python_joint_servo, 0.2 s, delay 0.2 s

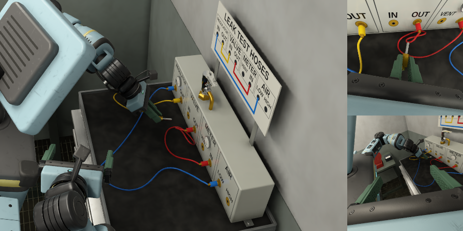R joints 83 36 10 144 -69 89 30, 269 -153 344, 28 91 -29, 95 -31 -5, 110. L joints 129 55 -112 119 -118 51 56, 554 213 68, 61 -22 -76, -34 -94 -1, 13. Torso joints 452. Camera 203 -826 1072, 27 69 -67, 95 -29 9
right.servo_j([1.448, 0.624, 0.168, 2.515, -1.204, 1.558, 0.525])
right.gripper.move(0.110)
left.servo_j([2.255, 0.959, -1.960, 2.072, -2.062, 0.896, 0.978])
left.gripper.move(0.013)
torso.move(0.452)

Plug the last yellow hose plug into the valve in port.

right.servo_j([1.449, 0.625, 0.169, 2.515, -1.203, 1.558, 0.525])
left.servo_j([2.211, 0.851, -1.943, 2.005, -2.165, 1.067, 1.293])
left.gripper.move(0.000)
